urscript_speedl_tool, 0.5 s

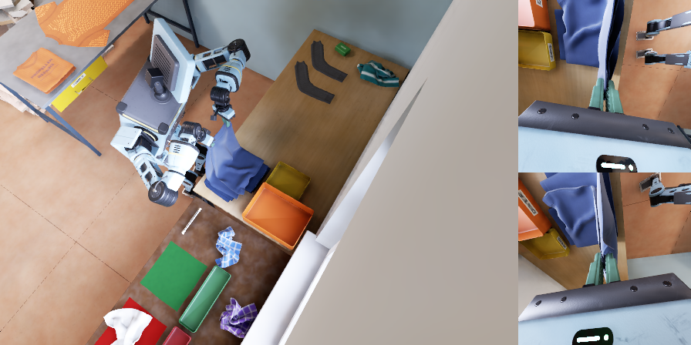R -287 1415 764, 25 95 17, -83 11 55, 7. L -211 1414 879, 4 99 -14, -76 12 64, 6. Base. Camera 1725, -3 92 39, 100 3 0

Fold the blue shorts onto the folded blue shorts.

speedl(in_tool([0.009, 0.041, 0.031, -0.04, 0.00, 0.01]), a=5) # right
rq_move(242) # right
speedl(in_tool([0.002, 0.040, 0.033, -0.04, 0.01, 0.03]), a=5) # left
rq_move(245) # left
set_base([0.000, 0.000, 0.000])
